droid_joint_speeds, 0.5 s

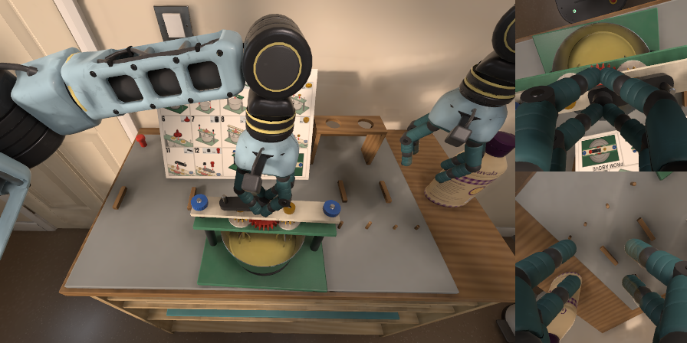R joints 99 70 -79 113 100 -106 -6, 419 -301 1113, 1 0 -100, 64 77 1, 40, tips 19 -28 131, 19 28 132, -19 28 131, -19 -28 131. L joints 98 15 -82 102 108 -101 -16, 349 -11 1097, -14 4 -99, 26 96 0, 0, tips 19 5 132, 19 -7 132, -19 -5 131, -19 8 131. Torso joints 735. Base. Head 0 50. Camera 130 -2 1431, 64 0 -77, 0 -100 0

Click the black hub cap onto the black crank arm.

[0.00, -0.01, 0.00, -0.02, 0.00, 0.00, -0.01, 0.64, 0.000, 0.000, 0.000, 0.000, 0.000, 0.000, 0.000, 0.000, 0.000, 0.000, 0.000, 0.000, -0.03, 0.00, -0.03, 0.00, -0.04, 0.02, -0.02, 1.00, 0.000, 0.000, 0.000, 0.000, -0.002, -0.001, 0.000, 0.000, 0.000, 0.000, -0.002, -0.001, -0.001, 0.000, 0.000, 0.000, 0.00, 0.00]
